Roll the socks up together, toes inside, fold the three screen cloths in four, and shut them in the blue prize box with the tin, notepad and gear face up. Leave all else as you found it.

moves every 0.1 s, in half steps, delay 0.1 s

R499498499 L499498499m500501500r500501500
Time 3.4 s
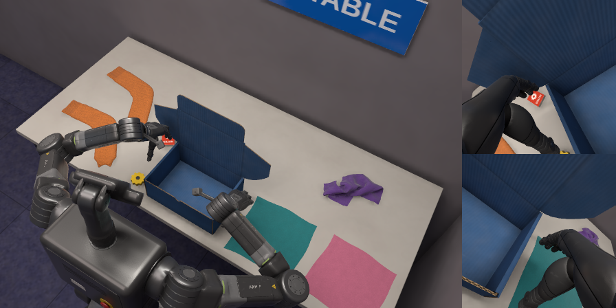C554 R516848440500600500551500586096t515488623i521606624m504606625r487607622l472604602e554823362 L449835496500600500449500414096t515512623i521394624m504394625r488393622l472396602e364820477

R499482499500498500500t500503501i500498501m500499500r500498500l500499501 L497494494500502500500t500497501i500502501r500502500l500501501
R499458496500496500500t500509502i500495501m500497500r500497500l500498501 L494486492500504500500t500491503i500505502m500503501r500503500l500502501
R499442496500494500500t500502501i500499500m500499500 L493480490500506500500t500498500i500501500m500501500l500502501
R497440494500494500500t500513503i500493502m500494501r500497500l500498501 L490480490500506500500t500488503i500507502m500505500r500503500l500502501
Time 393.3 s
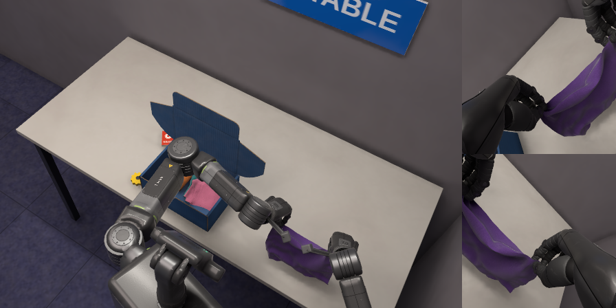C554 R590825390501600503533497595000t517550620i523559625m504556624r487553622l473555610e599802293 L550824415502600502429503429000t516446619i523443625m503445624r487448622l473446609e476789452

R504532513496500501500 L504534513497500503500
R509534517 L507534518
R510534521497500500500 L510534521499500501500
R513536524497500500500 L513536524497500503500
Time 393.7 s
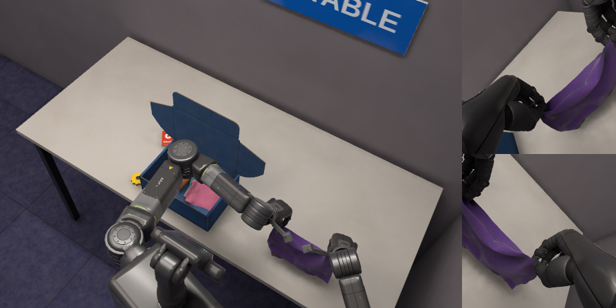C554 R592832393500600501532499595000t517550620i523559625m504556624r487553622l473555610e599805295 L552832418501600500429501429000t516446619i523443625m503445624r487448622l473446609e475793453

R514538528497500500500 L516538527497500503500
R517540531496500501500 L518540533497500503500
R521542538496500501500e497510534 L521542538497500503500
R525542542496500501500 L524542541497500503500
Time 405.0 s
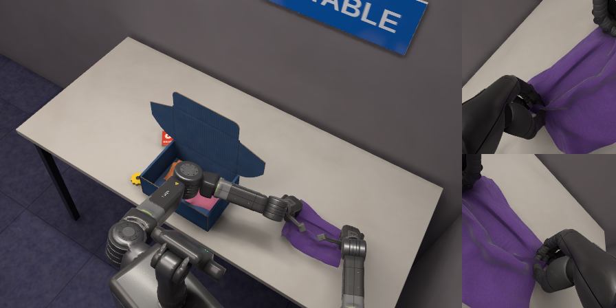C554 R614875423501600502534498594002t517547617i520560622m504567623r487568622l472570609e590821322 L571875448502600501433502426017t516464622i521435624m504430624r487429622l473427609e476814448

Rt499490505i500502502m500500502r500495500l500495500 Lt499510502
Rt499491503i500502501m500499501r500495500l500495500 Lt499508501i500499500
Rt499493502
Rt500497501 L499498499t500507500
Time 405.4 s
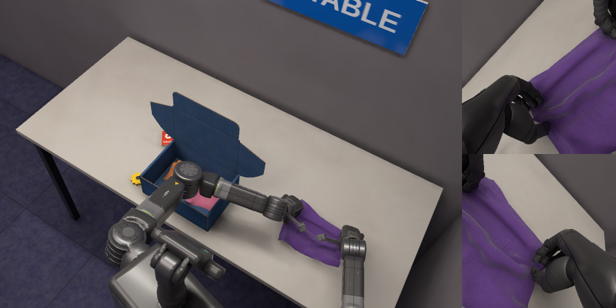C554 R614875423501600503534497594011t516537622i520561624m504565624r487562622l472563609e590821322 L571874448502600501433502426035t515477624i521427625m504427625r487427622l472426609e476814448

Li500501500
R499498499
Lm500501500
Lt500500501
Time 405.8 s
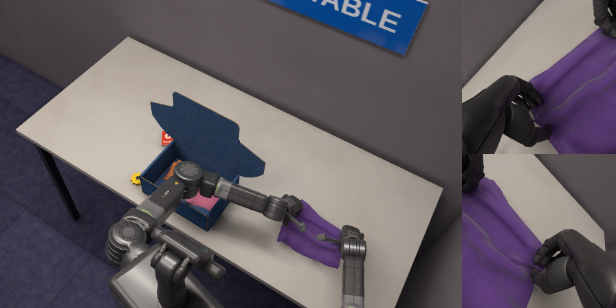C554 R614875423501600503534497594013t516535623i520561624m504565624r487560622l472562609e590821322 L571874448501600501433502426039t515482625i521428625m504428625r487427622l472426609e476814448

Rt500498501i500501501m500500501 Lt500499501
R499500499t500502499i500499500m500499500 L497500500
R499502499t501510497i500495499m500497500r500499500l500499500 L499504501t500498500
R500504497t502519493i500490497m500494498 Lt500493499i500504500m500504500r500505500l500505500
R499502499499500501500t502521491i500488496m500493498 L497506500
Rt501514494i500491497r500498500l501498500 Lt500493500i500504500
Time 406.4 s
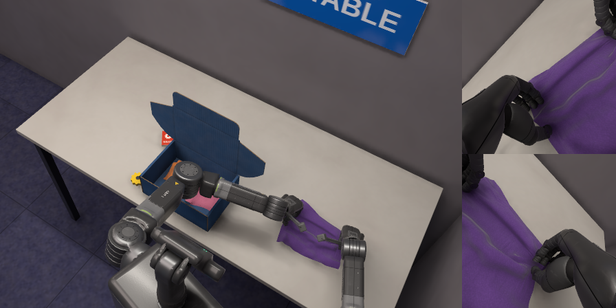C554 R614875423501600503534497594000t516544620i521557624m504561623r487560622l472562609e590821322 L571874448502600501433502426034t515479625i521430625m504430625r487430622l472428610e476814447

Rt501510496i500492498m500498500 Lt501492498m500502499r500505500l500504500
Rt501505499i499494499r500497500l500497500 Lt502480495i500508498m500505498l500504500
Rt500501500i499496499m500501501 L499504501t503472491i499513496m500508498r500504500l500504500
Rt500499501i500497499m500501501r500498500l500498500 Lt502481494i499510497m500506499r500503500
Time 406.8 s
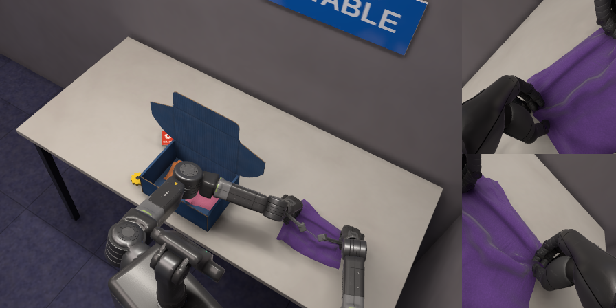C554 R614875423500600502534498594000t516545621i521557624m504558623r487557622l472559609e590821322 L570875448501600501433502426013t516464621i521437624m504435624r487436622l472434610e476814447

R499502499t500497502i500499500r500498500 Lt500496499i500504499r500504500l500503500
Rt500497501m500501501l500499500 Lt500503502i500501501r500504500l500504500
Rt500496501i500500501r500501500l500501500 Lt499506503i500500501m500500501
Rt500492502i500502501m500501501r500504500l500504500 Lt499504502i500501501m500501501r500503500l501503500
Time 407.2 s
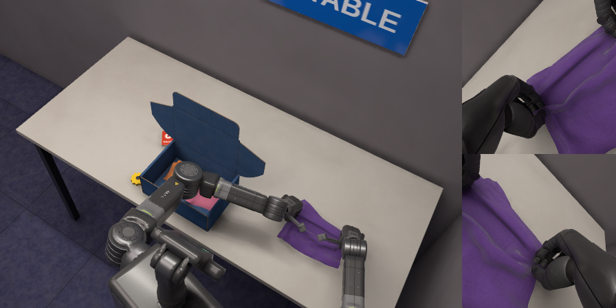C554 R614875423500600502534498594000t515542622i521557624m504559624r487555622l472557609e590821322 L571875448502600502433502426002t516457620i521441624m504439623r487440622l472438610e476814447

Rt500492503m500500502 Lt500497499i500503499m500503500l501503500
Rt500495502i500501500r500501500l500501500 Lt501493498i500505499m500504500r500502500
Rt500500501i500499500m500501500r500496500l500496500 Lt502484493i500509496m500506498r500502500l500502500
Rt501511497i500493498m500498499r500494500l500494500 Lt502484493i500510497
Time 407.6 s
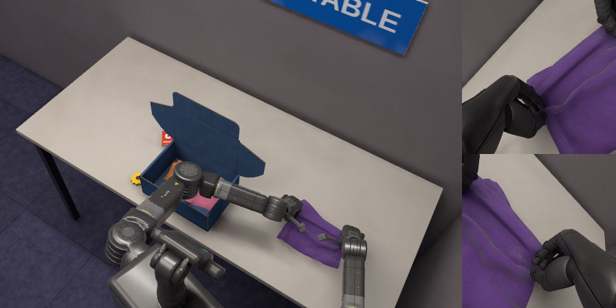C554 R614874423500600502534498594005t515538624i521557625m504558625r487558622l472560609e590820322 L571875448502600502433502426000t516457621i521443624m504442624r487443622l473441610e476814447

Rt502518493i499489496m500496498 Lt501486494r500502500l500502500
Rt501514495i500493498m500497499 Lt501488495i499509497
Rt502515494i499491497m500497499l500499500 Lt502481491i499513495m501506498r500502500
Rl500499500 Lt502480491i499514495m501507498l500501500
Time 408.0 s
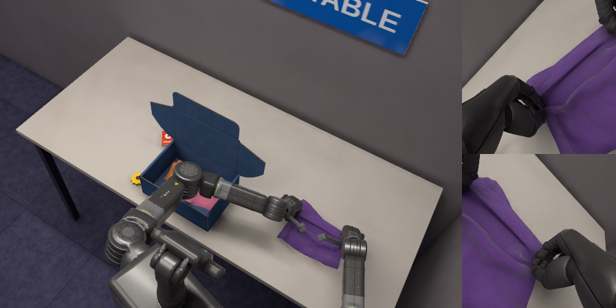C554 R614875423500600502534498594000t515543623i521555625m504555623r487553622l472555609e590820322 L571875448502600502433502426000t517456621i521443624m504443624r487445622l473443610e476814447

Rt503522489i499486494m501496498r500499500 Lt502479489i499515494
Rt504526486i499483493m501495498l500499500 Lt502478489i499516494m500508497r500501500l500502500
Rt504526486 Lr500502500
Lt502477488i498517493
Rt506526486m500495498r500499500l500499500 Lm500508497l500501500
